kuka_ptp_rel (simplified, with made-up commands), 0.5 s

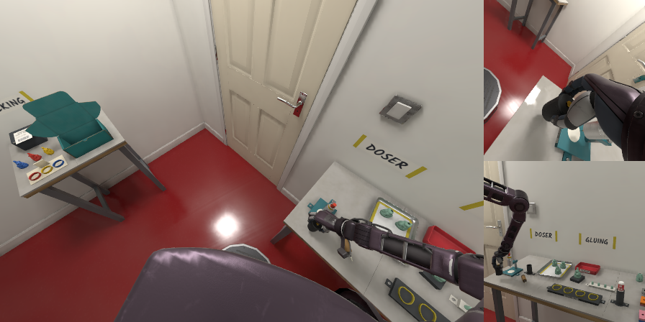R joints 55 61 -118 93 14 1 40, 347 -230 78, 0 0 -100, 55 84 0, 33, tips 13 15 104, 20 61 106, 6 62 105, -9 34 53, -17 33 48. Torso joints 877. Base. Camera 117 17 786, 52 17 -84, 30 -95 0

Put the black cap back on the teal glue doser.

PTP_REL {A1 31.19, A2 -4.61, A3 -24.06, A4 3.07, A5 -40.56, A6 27.61, A7 21.53}
GRIP(17.3)
SET_thumb({thumb_x 0.0, thumb_y 7.7, thumb_z -2.9})
SET_index({index_x -0.1, index_y -4.0, index_z -1.0})
SET_middle({middle_x -0.1, middle_y -4.0, middle_z -1.1})
SET_ring({ring_x 0.2, ring_y -0.1, ring_z -2.5})
SET_little({little_x -0.3, little_y 0.0, little_z -2.3})
SET_torso({t1 -2.0})
